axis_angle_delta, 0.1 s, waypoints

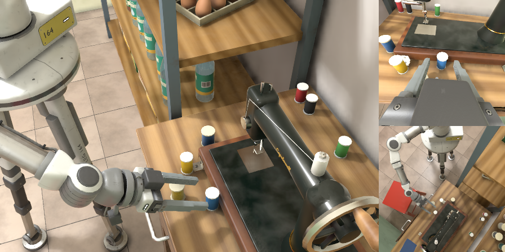R 630 -122 63, 59 63 -50, 73 -68 0, 54. Camera 883 -551 801, -36 58 -73, 87 50 -3

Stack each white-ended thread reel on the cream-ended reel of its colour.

position: 1.0 1.0 -0.8; rotation: -0.68 0.65 -0.34 0.7
